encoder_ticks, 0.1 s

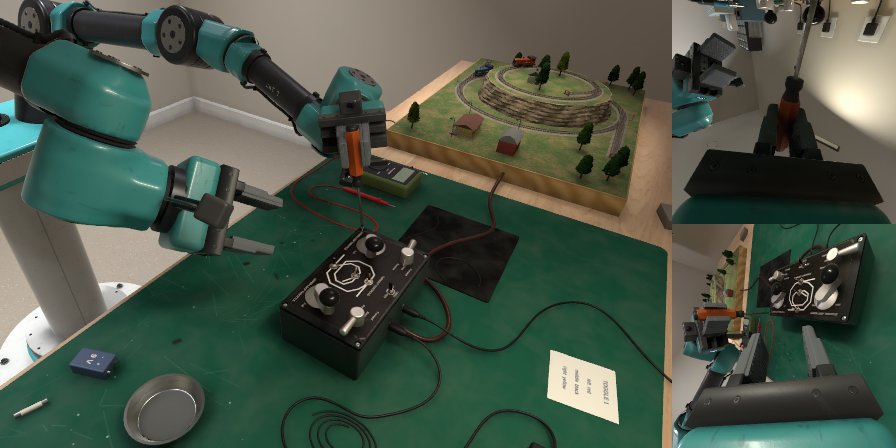R joints -1 63 37 37 47 156, 927 -160 149, 56 66 -50, 25 -71 -66, 44. L joints -3 79 33 -97 -53 57, 961 0 186, 48 -88 -1, 86 48 16, 17. Camera 1196 -489 465, -37 71 -60, 87 49 4
2036,2769,2465,2468,2585,3826,44,2014,2946,2423,947,1447,2691,17

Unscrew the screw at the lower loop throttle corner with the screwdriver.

2036,2769,2466,2471,2585,3824,44,2014,2946,2427,948,1448,2689,0
